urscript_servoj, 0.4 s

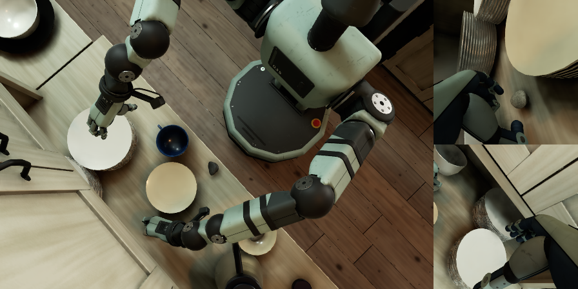R joints 152 25 53 85 66 -25 -32, 546 -182 274, 0 0 -100, 100 0 0, 81, tips 13 -10 103, 18 89 104, 3 90 105, -11 90 102. L joints 118 9 31 64 3 -22 -78, 689 67 46, 37 12 -92, -39 92 -3, 31, tips 13 -10 91, 13 -69 92, 5 -37 62, -9 -34 55. Torso joints 577. Camera 475 94 1048, -8 -10 -99, -73 68 -1
servoj([2.6573, 0.4376, 0.9284, 1.4880, 1.1585, -0.4289, -0.5593]) # right
rq_move(0) # right
set_thumb([0.013, -0.010, 0.103]) # right
set_index([0.018, 0.089, 0.104]) # right
set_middle([0.003, 0.090, 0.105]) # right
set_ring([-0.011, 0.090, 0.102]) # right
servoj([2.0583, 0.1522, 0.5430, 1.1249, 0.0523, -0.3830, -1.3674]) # left
rq_move(158) # left
set_thumb([0.013, -0.010, 0.091]) # left
set_index([0.013, -0.069, 0.092]) # left
set_middle([0.005, -0.037, 0.062]) # left
set_ring([-0.009, -0.034, 0.055]) # left
set_torso([0.577])

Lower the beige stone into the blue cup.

servoj([2.6582, 0.4384, 0.9288, 1.4894, 1.1589, -0.4290, -0.5589]) # right
servoj([1.8482, 0.0578, 0.5189, 0.7087, -0.0970, -0.6555, -1.5283]) # left
rq_move(156) # left
set_thumb([0.013, -0.009, 0.091]) # left
